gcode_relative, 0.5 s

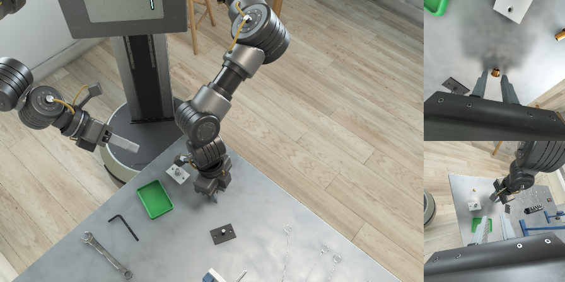R 573 5 212, 12 75 -65, 63 44 63, 26. L 627 212 18, 12 16 -98, -79 61 0, 30. Camera 1049 122 959, -53 8 -84, 12 99 2

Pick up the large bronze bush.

T2 G91 G1 X0.4 Y0.2 Z0.9 A0.0 B0.0 C0.0 S0.0
